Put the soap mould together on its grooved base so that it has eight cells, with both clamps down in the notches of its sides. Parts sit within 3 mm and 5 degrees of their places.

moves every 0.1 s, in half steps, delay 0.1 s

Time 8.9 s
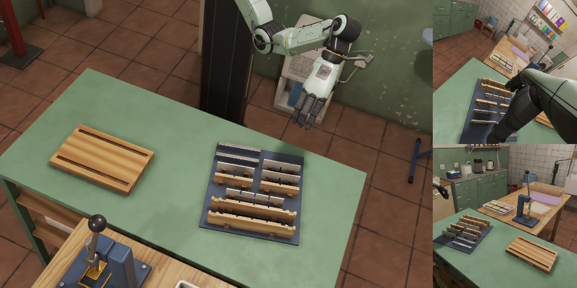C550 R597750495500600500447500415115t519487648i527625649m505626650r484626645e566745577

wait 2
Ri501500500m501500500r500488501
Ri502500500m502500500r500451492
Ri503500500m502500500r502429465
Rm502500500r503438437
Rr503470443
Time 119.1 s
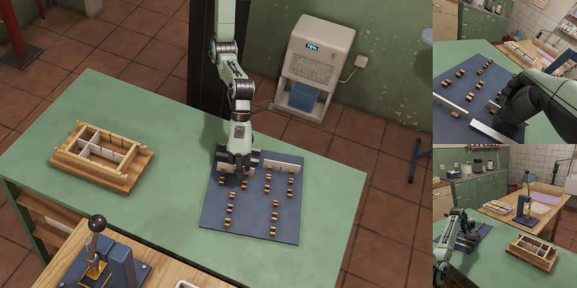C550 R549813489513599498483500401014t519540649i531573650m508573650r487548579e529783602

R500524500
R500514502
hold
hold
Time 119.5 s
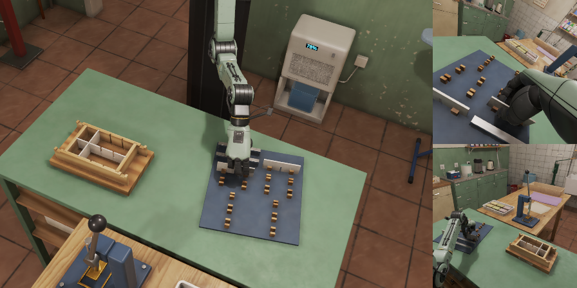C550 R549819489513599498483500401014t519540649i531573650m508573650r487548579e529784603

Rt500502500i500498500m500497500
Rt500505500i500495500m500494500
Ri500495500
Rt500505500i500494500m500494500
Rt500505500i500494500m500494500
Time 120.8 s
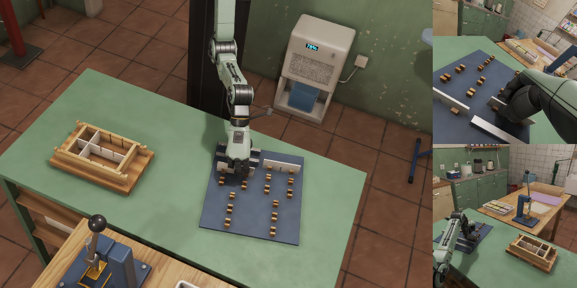C550 R549819489513599498483500401000t519546648i531565650m508565650r487548575e529784603

R500478500r500501497
R500460500m499495498r500501497
R500446500
R500444500r500501497
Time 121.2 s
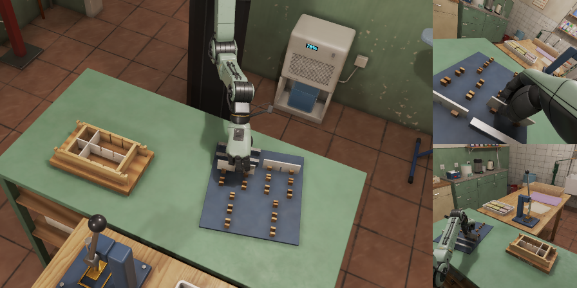C550 R549814489513599497483500401000t519546648i531565650m508565650r487549572e529783602

R500454500
R500472500
R500488500r500501498
R500496500
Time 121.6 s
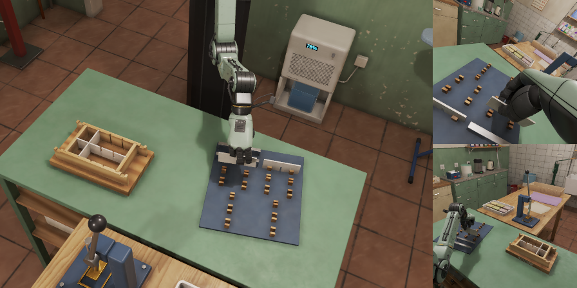C550 R549804489513599497483500401000t519546648i531565650m508565650r487550569e530783599

hold
hold
R484498500500506500500
R464494502500514500500
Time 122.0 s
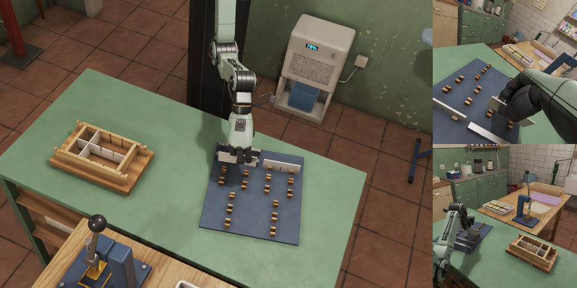C550 R549804489513599498483500401000t519546648i531565650m508565650r487551567e530782599

R441490503500522500500
R423488503500530500500
R413488503500536500500
R411486503500536500500
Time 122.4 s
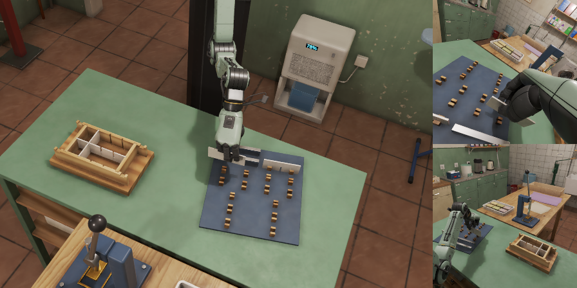C550 R536802489513599495467500405000t519546648i531565650m508565650r487551567e527783599

R411486503500536500500
R409486501500536502500
R409486503502536502500
R409486503502538502500
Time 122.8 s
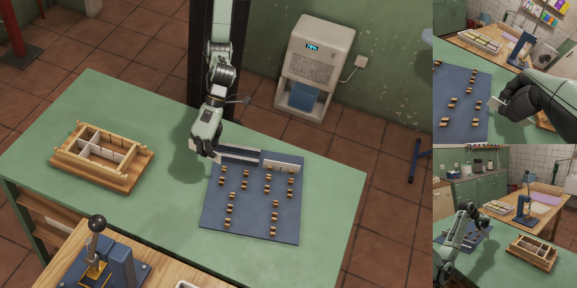C550 R516799490512599491443500418000t519546648i531565650m508565650r487551567e524783599

R409486501500538502500
R411488501500536502500
R411490503502536502500
R409492501500536502500
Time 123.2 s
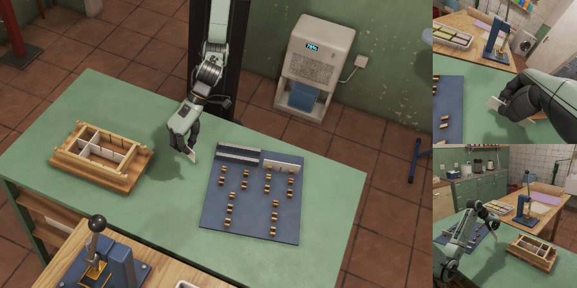C550 R496796491509599489422500437000t519546648i531565650m508565650r487551567e521781595

R409496501500536500500
R411498501500536500500
R411500503500538502500
R411500503500538502500
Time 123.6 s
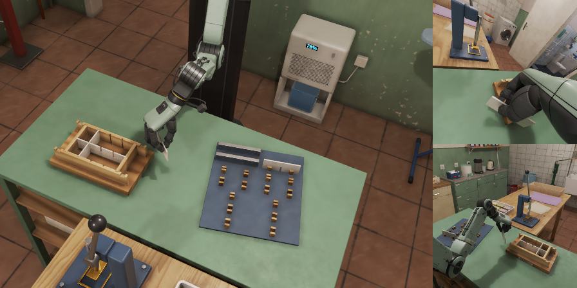C550 R476795491507599487408501461000t519546648i531565650m508565650r487551567e515778589

R411500501502536502500
R409498501502536502500
R409498501500536502500
R411500501500536502500
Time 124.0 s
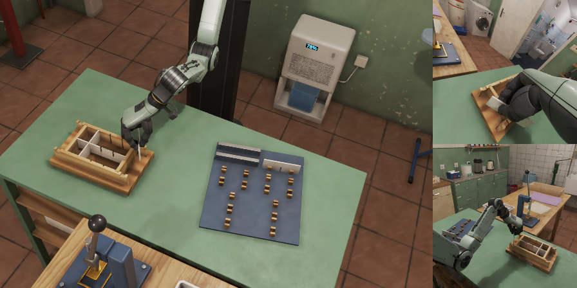C550 R456795492502599486401501489000t519546648i531565650m508565650r487551567e509774582

R413500503500536502500
R413498503500536502500
R417500502500534502500
R425500501500532502500
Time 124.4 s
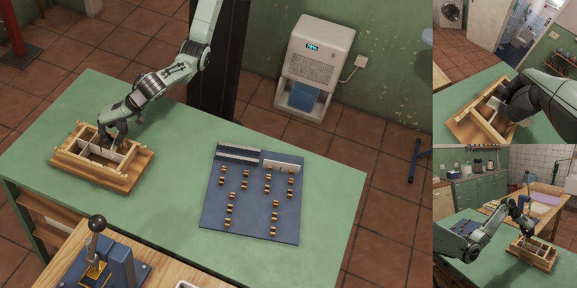C550 R436795492498599486401500516000t519546648i531565650m508565650r487551567e500767574

R443504501500524502500
R462508499500514502500
R482512500500508500500
R494510499
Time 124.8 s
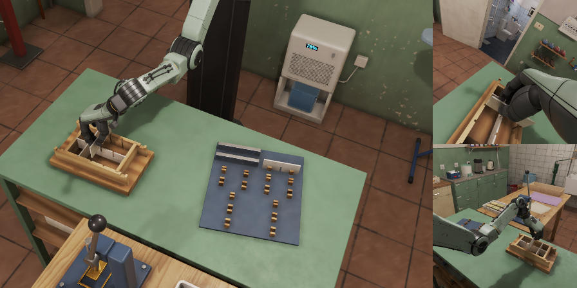C550 R422797493495599487406500534000t519546648i531565650m508565650r487551567e493760569

R500510500
hold
R502504500
hold
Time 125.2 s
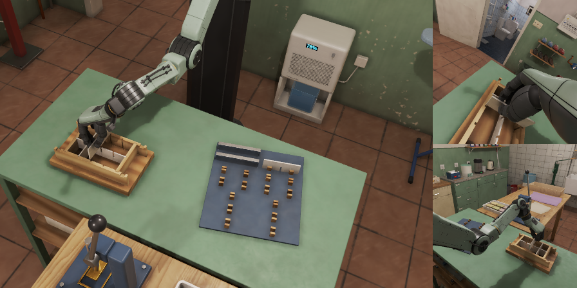C550 R421798493495599487407500536000t519546648i531565650m508565650r487551567e493760568

hold
hold
R500502498502500502500
R502504498504502502500
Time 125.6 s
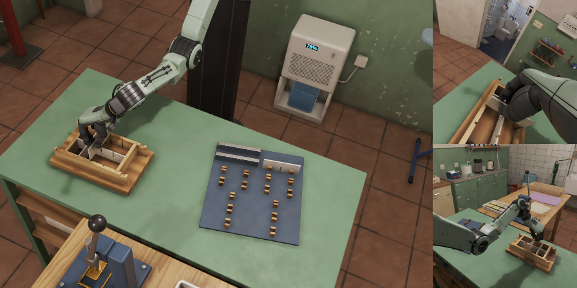C550 R421799493495599487407500536000t519546648i531565650m508565650r487551567e493760568

R502504498
R502504500
R502506502
R502506502
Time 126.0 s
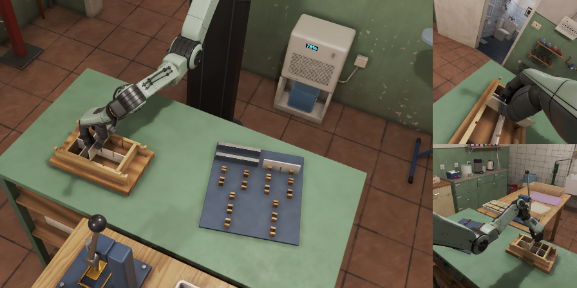C550 R422800492494599488407498537000t519546648i531565650m508565650r487551567e493760568

R500506502
R500506500
R500506498502500500500
R499504496504500499500
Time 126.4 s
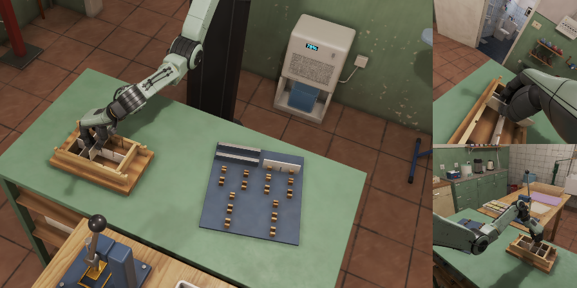C550 R422801493494599488407498537000t519546648i531565650m508565650r487551567e494760568

R499504496504500499500
hold
hold
hold
R500508500502500498500t502510497i498495499m500496499r500501500
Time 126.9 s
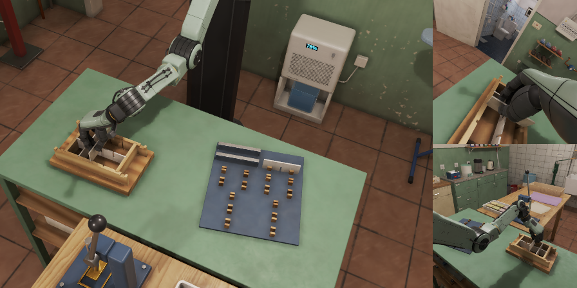C550 R422802492494599491407498536000t519546648i531565650m508565650r487551567e493759567

R498518498502500496500
R498518498
R500516500
R502512502
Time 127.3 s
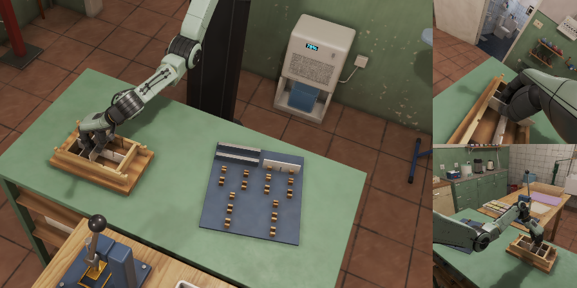C550 R421805492496600492407499536000t519546648i530565650m508565650r487552567e492758566

R502508502
R500506500
R500506500
R500504500
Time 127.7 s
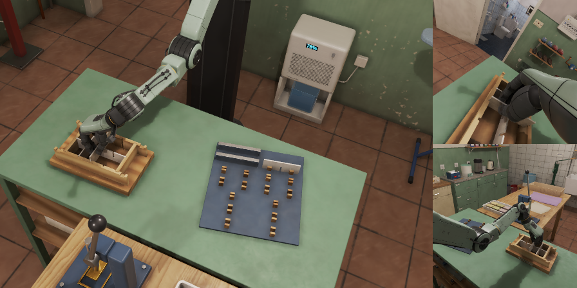C550 R422807492496600492407499536000t519546648i530565650m508565650r487552567e492758566

R500502500
hold
hold
R502508500
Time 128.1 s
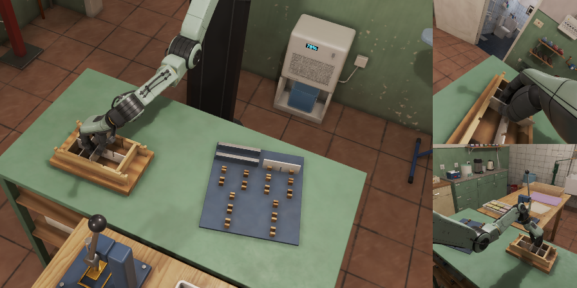C550 R421808492496600492407499536000t519546648i530565650m508565650r487552567e492758566

R502518500498500502500
R502522502
R502520500
R500512500
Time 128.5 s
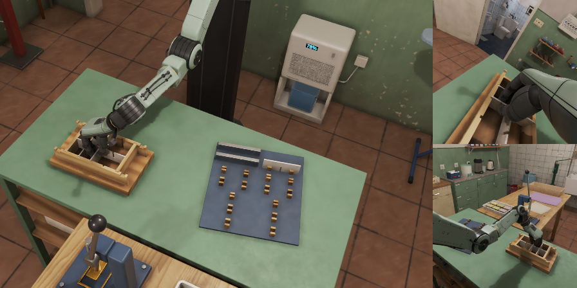C550 R422812492495599491407499536000t519546648i530565650m508565650r487552567e493759567

R500506500t501507497i500496498m500497498
Rt500502499i500499499m500499499
Rt500499500i500501500m500501500
hold
Rt500499500i499501500m500501500
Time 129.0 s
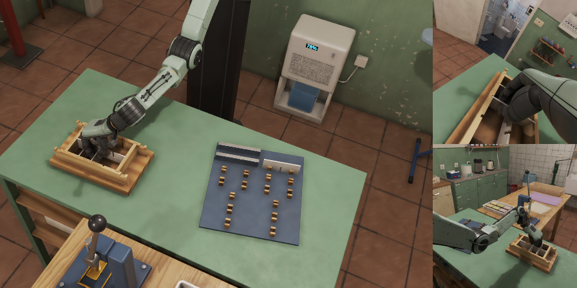C550 R422813492495599491407499536002t519545648i531566650m508566650r487552567e493759567

Rt500499500i500501500m500501500
Rt500497500i500503500m500503500
Rt500494500i500506500m500507500r500498504
R500500500t500495500m500506500r500497507
Rt500498500r500497508
Ri501501500r500498507
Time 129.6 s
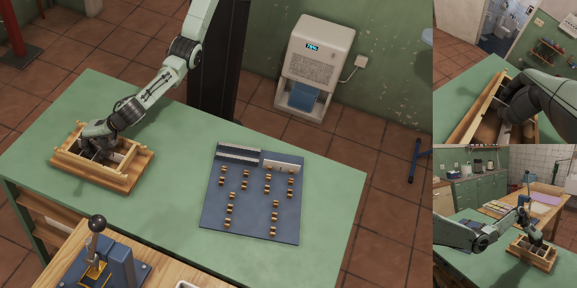C550 R422813492495599491407499536013t519540648i530572650m508572650r487550571e493759567

R500500500r500499506
Rr500500504
hold
Rm500500499
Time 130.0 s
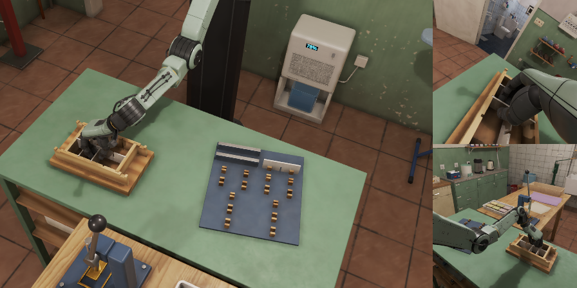C550 R422813492495599491407499536014t519540648i531572650m508573650r487548579e493759567

R500496500
R500480500
R504462500500498500500
R526448501500492500500
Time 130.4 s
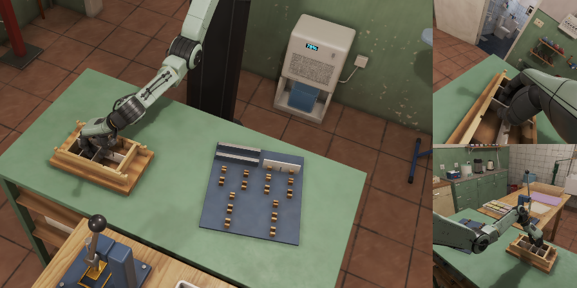C550 R422810492495599491407499536014t519540648i531572650m508573649r487548579e493759567

R552444500500484500500
R578462502500476500500
R598484502500470500500
R606498503500468500500
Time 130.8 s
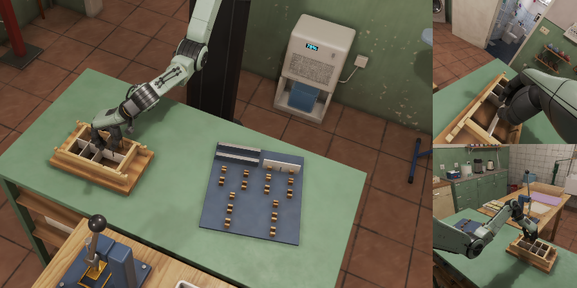C550 R435800492496599489403498523013t519540648i531573650m508573649r487548579e499764571

R606502503500468498500
R606504503500468498500
R606502503500468498500
R607502501500468498500
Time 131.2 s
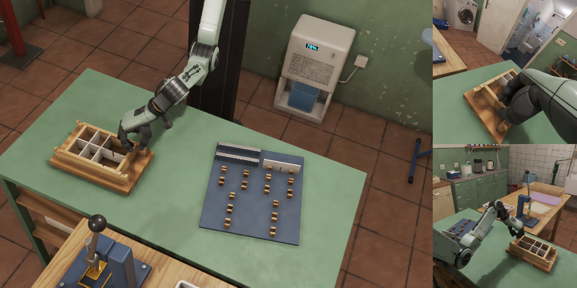C550 R458800493498599488400498498014t519540648i531573650m508573649r487548579e510773581

R607502501500468498500
R607502501500466498500
R604502503500466498500
R606502503500468498500
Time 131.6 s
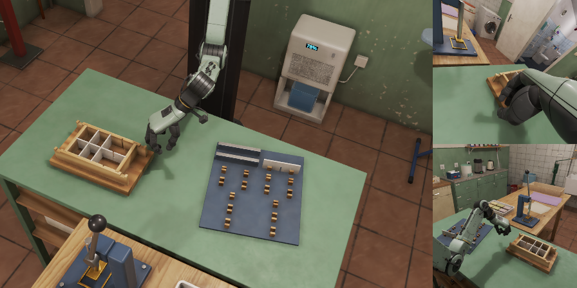C550 R482800493501599488404498474013t519540648i531573650m508573649r487548579e519778589

R607502501500468498500
R607502501500468498500
R605504501500468496500
R605502501500468496500
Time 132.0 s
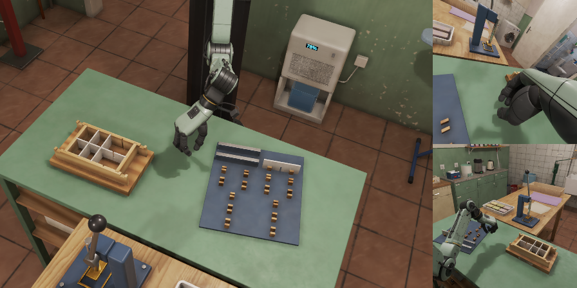C550 R506800493504599489413499451014t519540648i531573650m508573649r487548579e525781595

R604504503500468498500
R607506501500466498500
R607508501500466498500
R605508501500468498500
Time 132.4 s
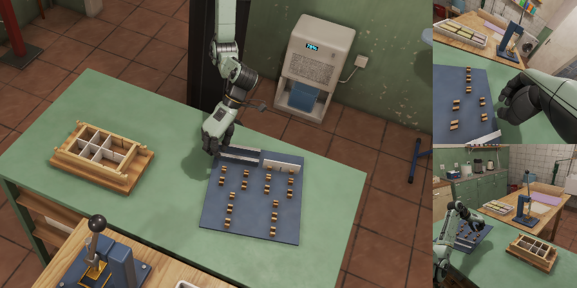C550 R529801493507599491428499431013t519540648i531573650m508573649r487548579e530782599

R605508501499468496500
R605508501500468496500
R605508501500468498500
R605508501500468498500
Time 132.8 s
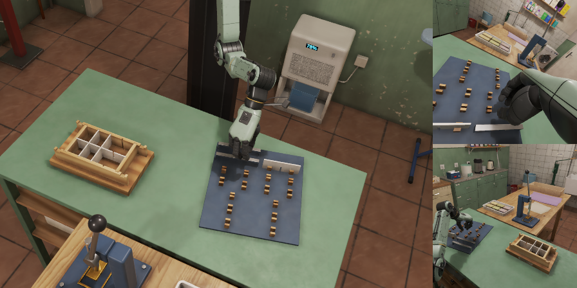C550 R553803493510599493447500415013t519540648i531573650m508573649r487548579e534782600

R605508501500468498500
R605506501500468498500
R603508501500468496500
R589514501500472496500
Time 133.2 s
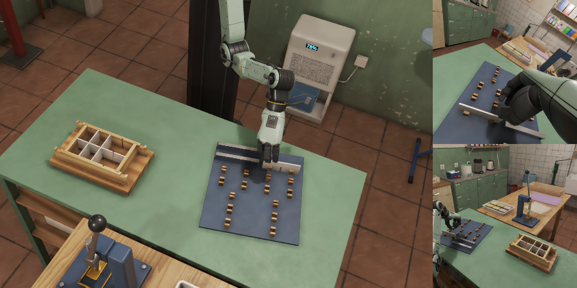C550 R576805494512599496469500405013t519540648i531573650m508573649r487548579e540781598

R572518501498478498500
R544520499498486498500
R522518499500492498500
R508512499
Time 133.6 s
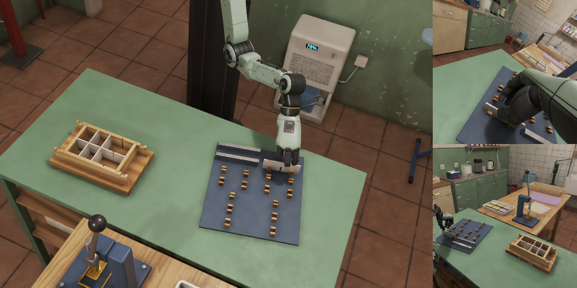C550 R590809494513599498483500401013t519540648i531573650m508573649r487548579e543780597

R502508500
hold
hold
hold
R498514500
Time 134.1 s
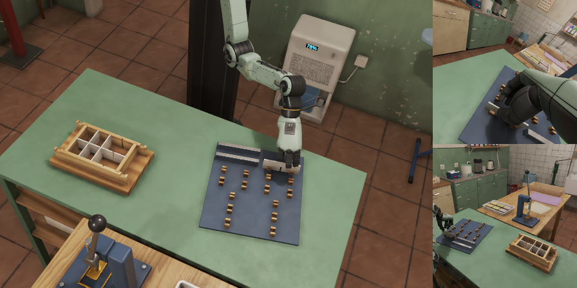C550 R590810494513599498484501401013t519540648i531573650m508573649r487548579e543780597

R496528500498502498500
R496534501
R498534502
R500524500
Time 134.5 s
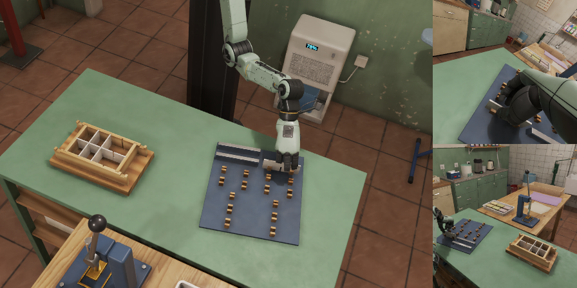C550 R590815494514599498483500401013t519540648i531573650m508573649r487548579e542781599

R500512500
R500504500
hold
Rt500501500i500498500m500499500
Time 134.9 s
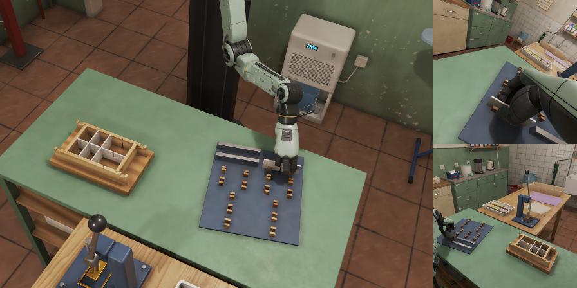C550 R590819494514599497483500401013t519540648i531573650m508573649r487548579e542781599

Rt500504500i500495500m500496500
Ri500495500
Ri500494500m500496501
Rt500503501i500494500m500496501
Rt500503500i500494500m500495500
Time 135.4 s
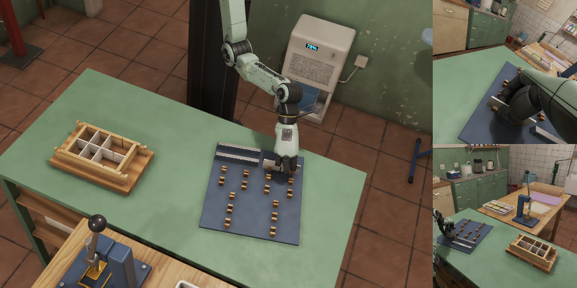C550 R590819494514599497483500401005t519544648i531567650m508569650r487548579e542781600

Rt500504500i499497499m500494499
Rt500503499i499497499m500499499
Rt501507498i498496498m500498499r500500498
Rt501510497i498494498m499497498r500500496
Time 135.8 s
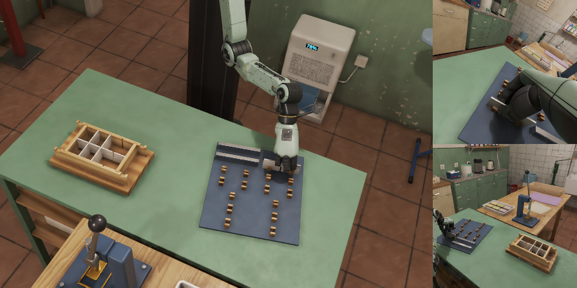C550 R590819494514599497483500401001t519545649i531565650m509565650r487548579e542781599

Rt501510497m499496498
R500498500t501511497i499493498m499495498r500500496
R500494500r500500497
R500478500r500500497
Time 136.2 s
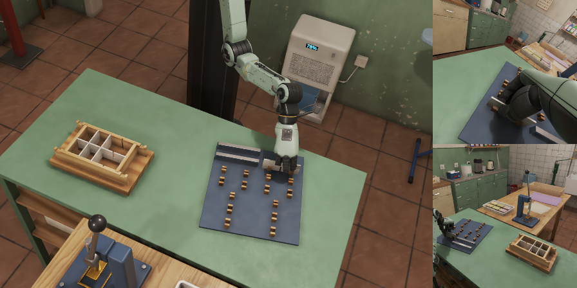C550 R590819494514599497483500401000t519546649i531564651m508565650r487548575e542781599

R500462500r500501497
R500448500
R500442500r500501497
R500454500
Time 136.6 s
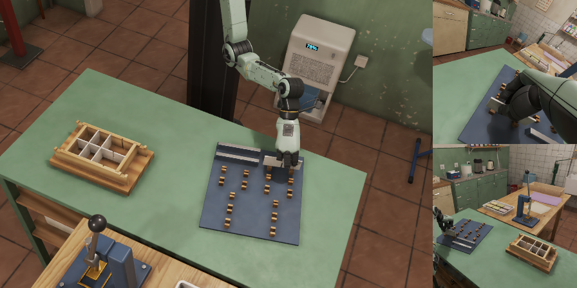C550 R590811494515599497483500402000t519546649i531564651m508565650r487549571e543781598

R500472500r500501497
R500486500
hold
Rr500501499
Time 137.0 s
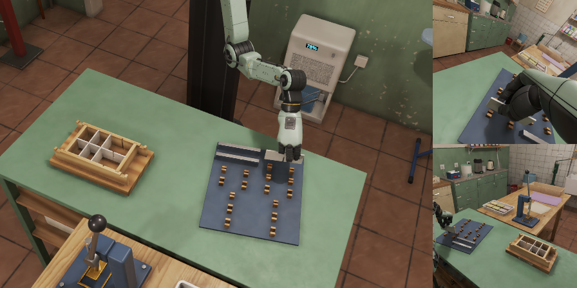C550 R590804494514599497483500401000t519546649i531564651m508565650r487550568e544780596

hold
R496500500
R480498500500506500500
R460494499500514500500
R434492498500522500500
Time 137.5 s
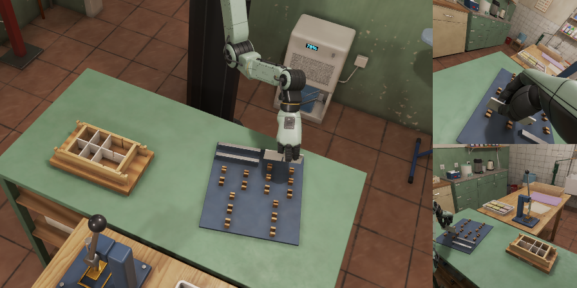C550 R588804494514599497481500402000t519546649i531564651m508565650r487551567e543780596

R414490495500528500500
R402488496500534500500
R398486498500536500500
R396486497500534500500
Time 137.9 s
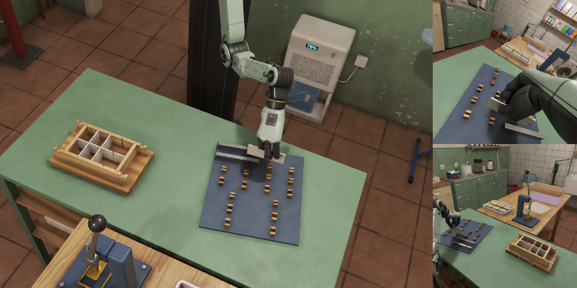C550 R570801493514599494461500408000t519546649i531564651m508565650r487551567e539781598

R396488495500534500500
R396488495500536502500
R396488495500536502500
R396486495500536502500
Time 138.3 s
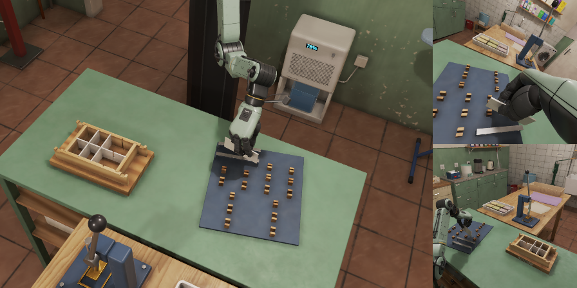C550 R547799492513599490438500421000t519546649i531564651m508565650r487551567e534782598

R396486495500534500500
R396488497500534500500
R396490497500536502500
R396494495500536502500
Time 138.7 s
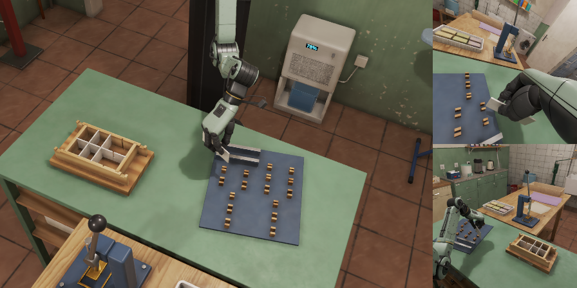C550 R524796492511599487420501440000t519546649i531564651m508565650r487551567e530781596

R396498495500536502500
R396500495500536502500
R396498495500536502500
R398498496498534502500
